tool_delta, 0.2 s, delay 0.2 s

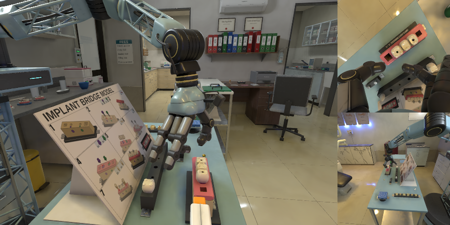R 71 246 463, 12 99 -9, -74 3 -68, 39, tips 0 -32 158, 30 124 157, 0 30 160, -30 124 157. Camera 1224, 0 29 96, 100 1 0

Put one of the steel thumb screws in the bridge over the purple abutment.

R473484499506505434500t500499500i500499500m500500500r500500500
